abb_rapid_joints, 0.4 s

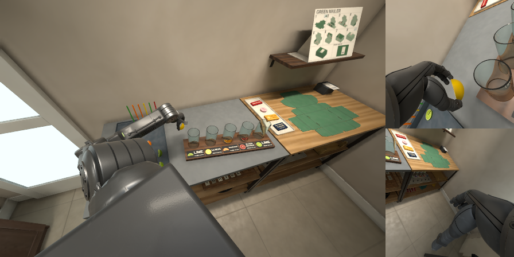R joints 34 121 -28 129 100 -48 28, 387 -390 1310, 0 0 -100, 100 0 0, 81, tips 13 -10 103, 18 89 104, 3 90 105, -11 90 102, -24 88 86. L joints -29 49 26 116 29 -68 43, 379 502 1040, 1 1 -100, -81 -58 -2, 45, tips 13 -10 105, 20 -70 106, 5 -66 105, -8 -34 51, -18 -34 46. Torso joints 918. Base. Head 50 48. Camera 102 60 1586, 43 51 -74, 76 -64 0
T_ROB_R: MoveAbsJ [34.4,121.1,-27.8,128.7,99.9,-48.3,27.7], vmax, fine, tool0;
T_ROB_R: g_MoveTo 80.6;
T_ROB_R: Set_thumb [12.5,-10.4,103.3];
T_ROB_R: Set_index [17.8,89.0,104.3];
T_ROB_R: Set_middle [3.3,89.6,105.3];
T_ROB_R: Set_ring [-10.5,89.9,102.2];
T_ROB_R: Set_little [-23.7,87.8,85.8];
T_ROB_L: MoveAbsJ [-29.4,48.7,26.5,116.1,29.2,-67.9,42.6], vmax, fine, tool0;
T_ROB_L: g_MoveTo 45.0;
T_ROB_L: Set_thumb [12.8,-10.4,104.6];
T_ROB_L: Set_index [20.4,-69.9,105.7];
T_ROB_L: Set_middle [5.5,-65.9,104.8];
T_ROB_L: Set_ring [-8.0,-34.3,51.3];
T_ROB_L: Set_little [-17.7,-33.7,46.5];
Set_torso [917.7];
Set_base [0.0,0.0,0.0];
Set_head [49.9,48.1];

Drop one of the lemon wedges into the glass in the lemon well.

T_ROB_R: MoveAbsJ [34.4,121.1,-27.9,128.7,100.0,-48.3,27.7], vmax, fine, tool0;
T_ROB_L: MoveAbsJ [-3.0,58.6,0.2,108.6,43.9,-62.0,25.6], vmax, fine, tool0;
T_ROB_L: g_MoveTo 30.1;
T_ROB_L: Set_thumb [13.4,-13.7,104.5];
T_ROB_L: Set_index [20.0,-66.3,105.6];
T_ROB_L: Set_middle [5.5,-65.8,104.8];
T_ROB_L: Set_ring [-8.1,-34.4,51.5];
T_ROB_L: Set_little [-17.4,-33.7,46.6];
Set_base [-0.1,0.0,0.0];
